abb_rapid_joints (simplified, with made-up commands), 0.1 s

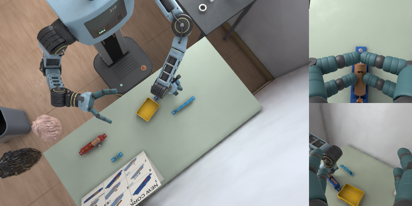R joints -17 23 32 144 -92 60 -125, 423 -222 330, 74 67 -8, 67 -74 4, 112, tips 19 -66 131, 19 66 131, -19 66 131, -19 -66 131. L joints 81 6 -110 70 -105 99 66, 482 120 45, -1 56 -83, 100 -1 -2, 0, tips 19 6 108, 19 -7 108, -19 -12 109, -19 12 110. Torso joints 691. Base. Camera 625 -145 1221, -11 8 -99, 62 78 0
T_ROB_R: MoveAbsJ [-16.6,23.0,32.4,143.8,-92.0,60.2,-124.8], v10, fine, tool0;
T_ROB_R: g_MoveTo 111.7;
T_ROB_R: Set_thumb [18.6,-65.9,131.2];
T_ROB_R: Set_index [18.6,65.7,131.2];
T_ROB_R: Set_middle [-18.6,65.7,131.2];
T_ROB_R: Set_ring [-18.6,-65.7,131.2];
T_ROB_L: MoveAbsJ [80.9,6.4,-110.0,69.7,-104.6,98.7,65.7], v10, fine, tool0;
T_ROB_L: g_MoveTo 0.0;
T_ROB_L: Set_thumb [18.6,6.2,108.5];
T_ROB_L: Set_index [18.6,-7.1,108.3];
T_ROB_L: Set_middle [-18.6,-12.2,109.5];
T_ROB_L: Set_ring [-18.6,12.0,109.5];
Set_torso [690.7];
Set_base [0.0,0.0,0.0];

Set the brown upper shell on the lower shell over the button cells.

T_ROB_R: MoveAbsJ [-16.6,23.1,32.4,143.9,-92.0,60.3,-124.7], v10, fine, tool0;
T_ROB_L: MoveAbsJ [81.2,6.4,-110.0,69.9,-104.5,99.2,65.8], v20, fine, tool0;
T_ROB_L: g_MoveTo 11.8;
T_ROB_L: Set_thumb [18.5,16.2,109.5];
T_ROB_L: Set_index [18.6,-16.1,109.3];
T_ROB_L: Set_middle [-18.6,-16.2,109.4];
T_ROB_L: Set_ring [-18.6,17.0,109.5];
Set_base [0.1,0.0,0.0];
